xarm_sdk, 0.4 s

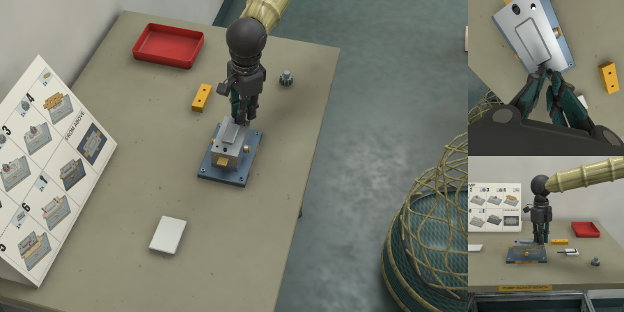R 820 22 99, 1 -1 -100, 42 -91 1, 14. Camera 931 1039 1132, -6 -65 -76, -100 8 0
arm.set_servo_cartesian([820.1, 22.0, 98.6, 179.4, -0.1, 24.6])
arm.set_gripper_position(107)

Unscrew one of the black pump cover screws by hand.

arm.set_servo_cartesian([831.2, 11.1, 98.5, 179.5, -0.2, 66.7])
arm.set_gripper_position(1)
